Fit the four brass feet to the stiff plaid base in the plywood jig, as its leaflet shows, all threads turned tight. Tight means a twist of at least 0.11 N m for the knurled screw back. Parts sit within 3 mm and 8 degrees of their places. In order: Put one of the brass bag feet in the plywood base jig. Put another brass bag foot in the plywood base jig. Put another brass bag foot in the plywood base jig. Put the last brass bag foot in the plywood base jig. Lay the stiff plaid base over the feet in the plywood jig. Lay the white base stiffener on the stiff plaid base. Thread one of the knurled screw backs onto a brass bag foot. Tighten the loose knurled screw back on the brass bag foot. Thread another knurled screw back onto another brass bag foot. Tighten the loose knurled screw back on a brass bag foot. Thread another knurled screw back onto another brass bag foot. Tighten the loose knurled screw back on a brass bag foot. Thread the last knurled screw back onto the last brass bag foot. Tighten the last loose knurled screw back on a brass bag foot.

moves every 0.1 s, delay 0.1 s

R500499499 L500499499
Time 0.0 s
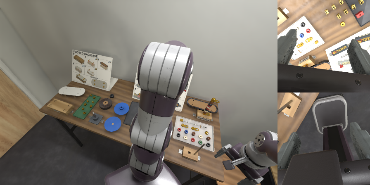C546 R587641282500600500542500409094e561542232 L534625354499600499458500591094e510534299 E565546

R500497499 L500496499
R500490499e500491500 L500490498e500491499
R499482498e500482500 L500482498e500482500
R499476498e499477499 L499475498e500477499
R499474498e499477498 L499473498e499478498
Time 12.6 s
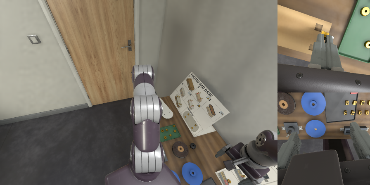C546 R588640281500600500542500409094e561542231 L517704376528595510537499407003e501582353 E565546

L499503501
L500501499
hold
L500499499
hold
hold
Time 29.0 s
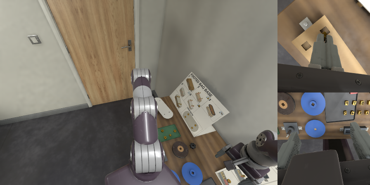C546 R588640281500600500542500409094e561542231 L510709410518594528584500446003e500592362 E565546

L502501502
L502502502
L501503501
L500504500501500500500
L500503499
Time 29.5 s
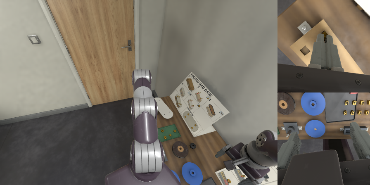C546 R588640281500600500542500409094e561542231 L511711411518594527584500445003e501595363 E565546

L500501498
L500501498
hold
hold
L500499499500500500500
hold
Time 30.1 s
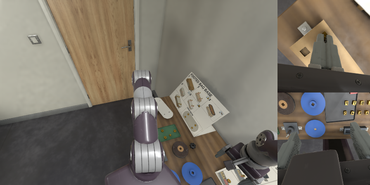C546 R588640281500600500542500409094e561542232 L511711412518594528584500445003e501595363 E565546

hold
hold
L500500499500500500518
L500500498
L500501498
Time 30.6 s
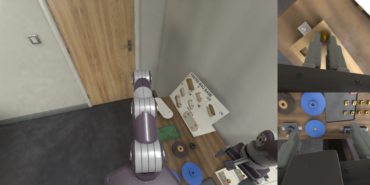C546 R588640281500600500542500409094e561542231 L511712411518594528584500445021e501595363 E565546

hold
hold
hold
L500494497500501500500
L501484495500503500500
L507478488500508500500
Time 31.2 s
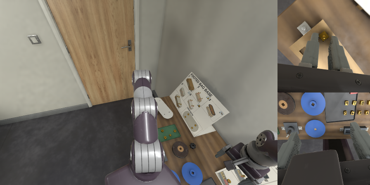C546 R588640281500600500542500409094e561542231 L511709411518594527582500443021e501593362 E565546

L518482472500515500500
L527489458499520500500
L531495453499521500500
L532499452499522500500
L532500452499522500500
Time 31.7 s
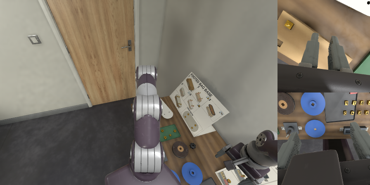C546 R588640281500600500542500409094e561542232 L525704392526595520559501419021e508584356 E565546

L532500451499522500500
L532500451499522500500
L532500452499523500500
L532500453499523500500
L532501453499522499500
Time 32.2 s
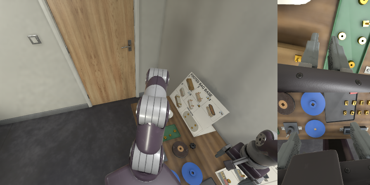C546 R588640281500600500542500409094e561542232 L542704367530595508521501402021e519582346 E565546

L530504455499521499500
L525508463499518500500
L514513478499514500500e514512500
L505514491499509499500e507514508
L501508498
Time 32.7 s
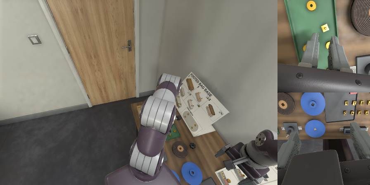C546 R587640282500600500542500409094e561542232 L552709352531595497492500400021e528586342 E565546

hold
hold
hold
L500499498
hold
